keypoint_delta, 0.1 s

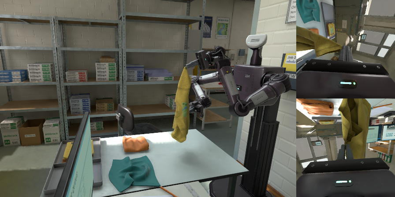R 270 406 1251, -82 22 -53, 54 1 -84, 4. L 247 79 1161, -91 38 -16, -37 -93 -7, 0. Base. Camera 662, 0 24 97, 100 -2 0

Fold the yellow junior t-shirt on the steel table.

R501502499497498503501498495 L500500501499495499503504500 B500500500
